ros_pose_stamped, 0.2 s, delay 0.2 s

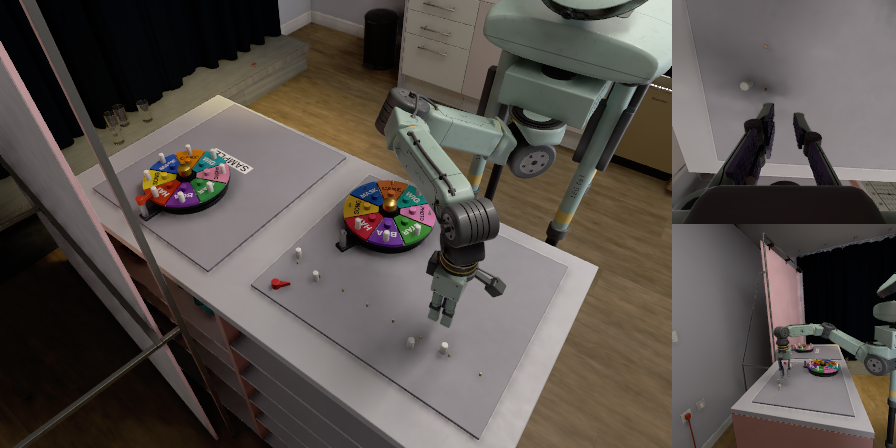R 718 50 95, -1 0 -100, -100 -8 1, 24. Base. Camera 1236 188 855, -55 -42 -72, -60 80 -1
pose: {position: {x: 0.7176, y: 0.0495, z: 0.0948}, orientation: {x: 0.736, y: -0.677, z: -0.004, w: 0.004}}
gripper: {position: 0.0245}
base: {forward: 0.0000, left: 0.0000, turn_left: 0.000}

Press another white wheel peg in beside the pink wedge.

pose: {position: {x: 0.7508, y: 0.0781, z: 0.0722}, orientation: {x: 0.736, y: -0.677, z: 0.000, w: 0.000}}
base: {forward: -0.0001, left: -0.0001, turn_left: 0.000}
